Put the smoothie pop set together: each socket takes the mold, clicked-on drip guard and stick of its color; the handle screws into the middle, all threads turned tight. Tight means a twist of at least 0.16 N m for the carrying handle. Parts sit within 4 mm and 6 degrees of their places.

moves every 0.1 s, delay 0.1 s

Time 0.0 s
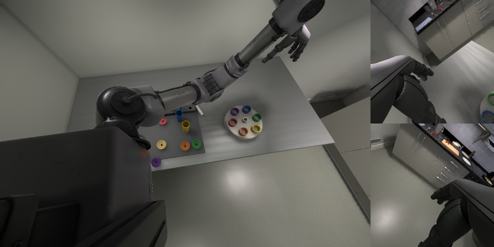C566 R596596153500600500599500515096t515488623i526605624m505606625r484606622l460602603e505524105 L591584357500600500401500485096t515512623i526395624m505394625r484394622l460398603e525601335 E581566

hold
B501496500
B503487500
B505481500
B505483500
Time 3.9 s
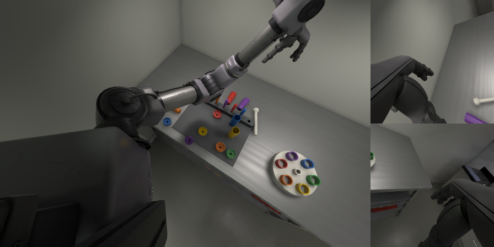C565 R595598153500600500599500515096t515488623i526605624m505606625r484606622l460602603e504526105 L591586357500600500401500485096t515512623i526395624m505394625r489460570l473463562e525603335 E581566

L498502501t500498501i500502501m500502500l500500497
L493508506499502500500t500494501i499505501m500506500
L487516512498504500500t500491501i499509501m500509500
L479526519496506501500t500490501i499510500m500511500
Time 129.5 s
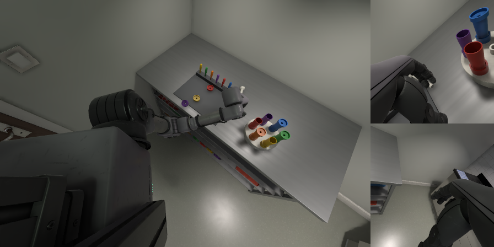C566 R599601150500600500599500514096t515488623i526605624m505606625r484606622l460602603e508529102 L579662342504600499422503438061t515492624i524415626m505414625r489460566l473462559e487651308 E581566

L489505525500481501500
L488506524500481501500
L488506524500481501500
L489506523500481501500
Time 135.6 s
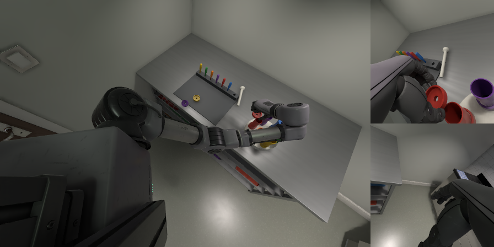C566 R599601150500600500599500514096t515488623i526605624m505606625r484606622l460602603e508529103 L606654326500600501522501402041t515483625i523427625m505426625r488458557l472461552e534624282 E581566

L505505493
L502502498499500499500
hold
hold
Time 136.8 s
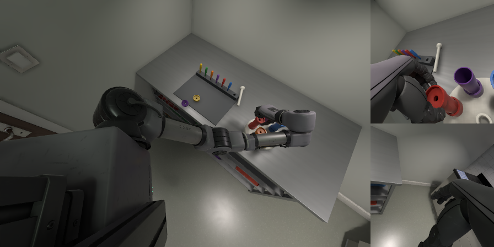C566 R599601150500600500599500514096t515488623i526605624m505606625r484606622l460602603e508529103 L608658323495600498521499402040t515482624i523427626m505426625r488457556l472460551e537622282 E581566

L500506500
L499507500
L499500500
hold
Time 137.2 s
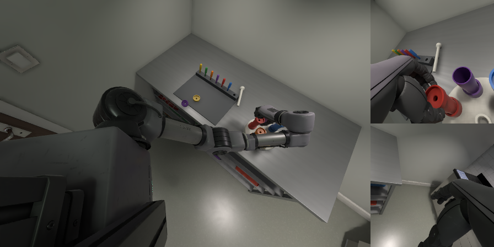C566 R600601150500600500599500514096t515488623i526605624m505606625r484606622l460602603e508529102 L608659324496600498521499402040t515482624i523427626m505427625r488457556l472459551e536622282 E581566

hold
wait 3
Lt501489498i500505499m500506498
Lt500497500i500502500m500502500
Lt500501500i500499500m500499500
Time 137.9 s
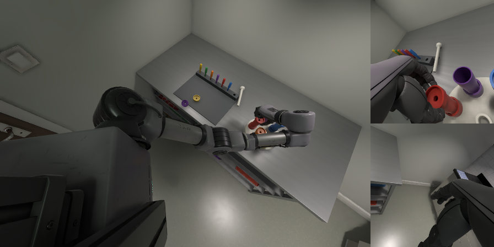C566 R599601150500600500599500514096t515488623i526605624m505606625r484606622l460602603e508529103 L608659324495600498521499402041t515483624i523427626m505427625r488457556l472459551e537622282 E581566

L500500499
Li500499500m500499500
L500500500t500501500i500499500m500499500
Lt500503500i500496500m500496500
Lt500504500i500495500m500495500
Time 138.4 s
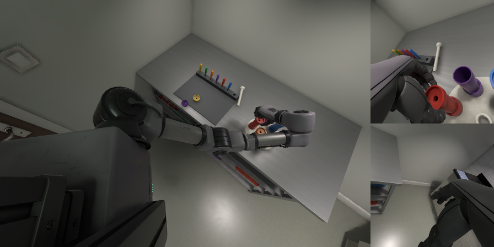C566 R599601150500600500599500514096t515488623i526605624m505606625r484606622l460602603e508529103 L608659323495600498521499402046t515485624i523425626m505424625r488457556l472459551e537622282 E581566

Lt500502500m500497500r500501502l500501502
Lt500499500r500501505l501502505
L500499500t501500500i500498500m500499500r500501505l501503506
L500495500t500502500i500496500m500497500r500501506l500502505
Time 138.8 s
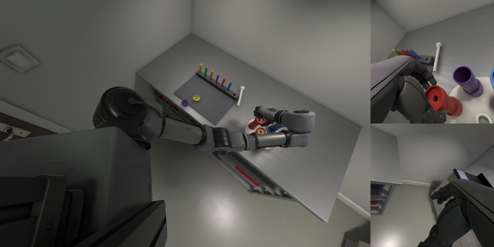C566 R599601150500600500599500514096t515488623i526605624m505606625r484606622l460602603e508529103 L608659323495600498521499402051t515487624i523421626m505420625r488458560l473462555e537622282 E581566

L499490501r500501505l500501504
L498489508r500501504
L496491515m500499500
L495497519
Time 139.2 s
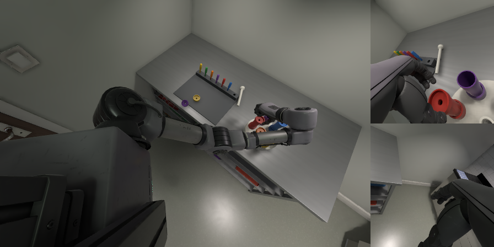C566 R599601150500600500599500514096t515488623i526605624m505606625r484606622l460602603e508529103 L607655327495600498521499402056t515489624i524417626m505418625r489460565l473463559e537622284 E581566

L496504517
L497508511
L499508504
hold
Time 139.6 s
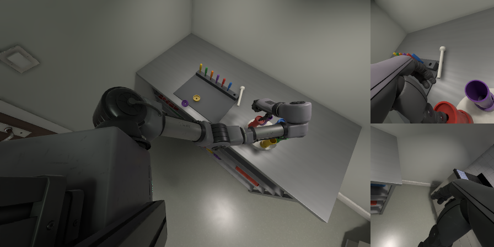C566 R599601150500600500599500514096t515488623i526605624m505606625r484606622l460602603e508529102 L606657332495600498521499402057t515489624i524417626m505417625r489460566l473463559e536623287 E581566

L500501500
hold
hold
L500501500
L500502500
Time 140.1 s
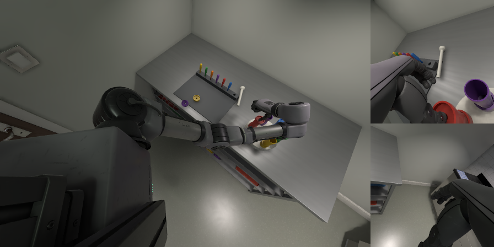C566 R599601150500600500599500514096t515488623i526605624m505606625r484606622l460602603e508529103 L606657332495600498521499402057t515489624i524417626m505417625r489460566l473463559e536623287 E581566

L500503500
L499505500
L498507499t501500500
L497509499
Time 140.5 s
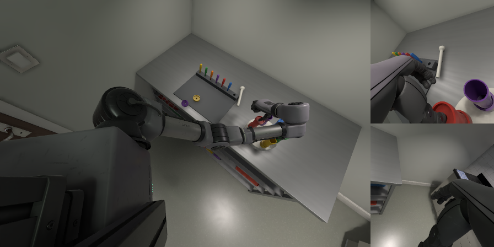C566 R600601150500600500599500514096t515488623i526605624m505606625r484606622l460602603e508529102 L606658332496600498521499402057t514490624i524417626m505417625r489460566l473463559e535623287 E581566

L497511499
L496513498
L496515498t503498501
L495517497t504498501
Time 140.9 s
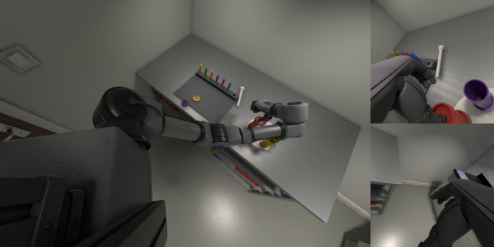C566 R600601150500600500599500514096t515488623i526605624m505606625r484606622l460602603e508529102 L606658332497600497521498402058t513491624i524417626m505417625r489460566l473463559e535624287 E581566

L494519497t504497501
L493521496t505497501
L498501498501500501500t505496501
Lt506496501
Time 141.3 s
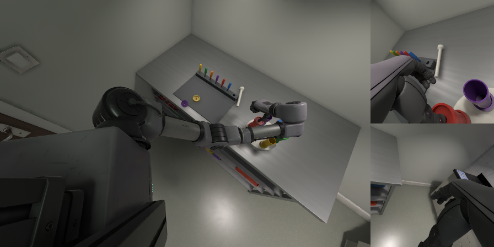C566 R599601150500600500599500514096t515488623i526605624m505606625r484606622l460602603e508529102 L605659332497600494521495402057t515489624i524417626m505417625r489460566l473463559e535624288 E581566

hold
Lt500499500
hold
hold
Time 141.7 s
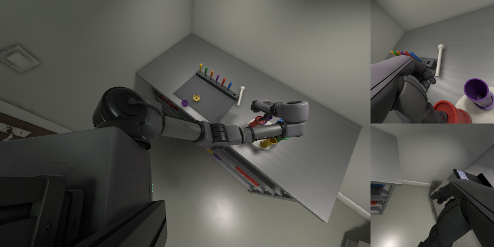C566 R599601150500600500599500514096t515488623i526605624m505606625r484606622l460602603e508529103 L606658332497600496521497402056t516489625i524417626m505417625r489460566l473463559e535624288 E581566

hold
L498495501502500501500t500503500i500498500m500497500
L495489505
L486494519
L474505534501500500500t499501500
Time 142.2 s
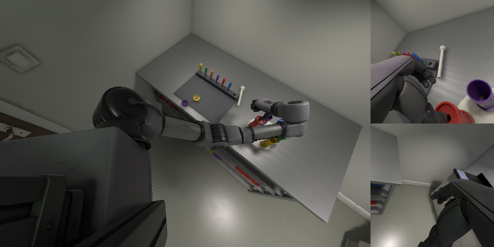C566 R599601150500600500599500514096t515488623i526605624m505606625r484606622l460602603e508529103 L605656332496600498521498402060t516490625i524416626m505415625r489460566l473463559e535624288 E581566

L467513541
L465515541501500500500
L460518541t495489500
L457518539502501501500t496487500
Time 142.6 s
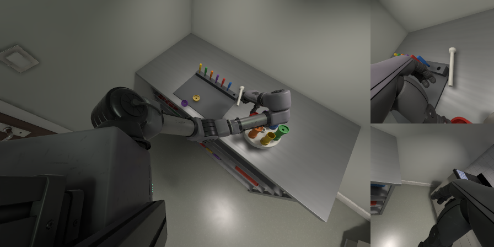C566 R599601150500600500599500514096t515488623i526605624m505606625r484606622l460602603e508529103 L591660350497600498521499402071t517501624i524415626m505415625r489460566l473463559e522635301 E581566

L454518535t496485500
R499501500 L452517529502501500500t497487500
L451516525t498488500
L449515522502500500500t498490500
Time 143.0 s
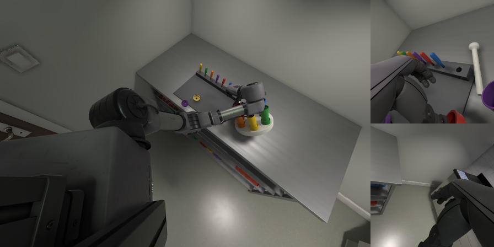C566 R600601150500600500599500514096t515488623i526605624m505606625r484606622l460602603e508529102 L572666364498600499520500402062t515492624i524415626m505415625r489460566l473463559e503644313 E581566

L447513519
L447513515t498494500
L446513514501500500500t498495500
L446512513t499500500
